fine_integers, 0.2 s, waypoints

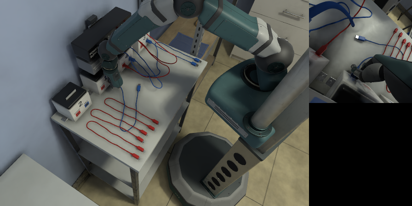R 523 390 35, 61 18 -77, -75 -18 -64, 0, tips 50 59 110, 21 48 121, 5 40 64. Base. Camera -109 656 841, 42 -38 -82, -61 -79 5
52320,38988,3503,-19933,15545,-5337,0,4956,5878,10962,2078,4767,12065,501,3983,6392,0,0,0

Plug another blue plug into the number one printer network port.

53185,39266,3297,-19889,15481,-5300,0,4023,5969,11189,2038,4603,12032,501,3937,6440,6,0,-1
